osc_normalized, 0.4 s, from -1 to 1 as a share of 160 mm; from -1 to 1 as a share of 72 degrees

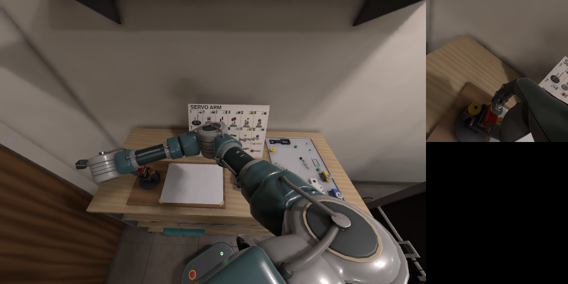R 551 88 151, 3 1 -100, 85 -53 2, 36, tips 15 22 124, 24 72 125, 6 72 125, -10 43 56, -22 42 51. Base. Head -29 50. Camera 122 -39 701, 56 -31 -77, -49 -87 0

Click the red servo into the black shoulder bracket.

[0.006, -0.012, -0.011, 0.001, 0.001, -0.010, 0.56, 0.000, 0.000, 0.000, 0.000, 0.000, 0.000, 0.000, 0.000, 0.000, 0.000, 0.000, 0.000, 0.000, 0.000, 0.000, 0.000, 0.000, 0.000, 0.000, 0.000]
